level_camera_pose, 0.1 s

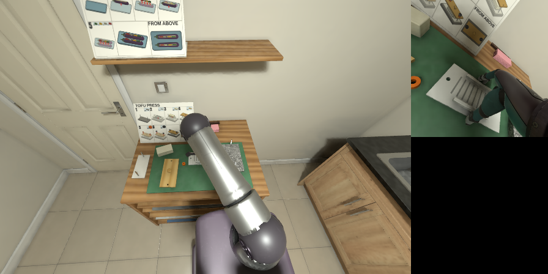R -16 896 557, 0 100 0, -5 0 100, 95, tips 15 -8 124, 24 102 126, 6 102 126, -9 40 66, -21 39 60. Base. Camera 929, 0 77 63, 100 0 0
R496724389500600500495500600095t500500500i500500500m500500500r500500500l500500500 B500500500

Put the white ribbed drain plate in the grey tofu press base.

R496724389500600500495500600089t500506500i500495500m500494500r500500499
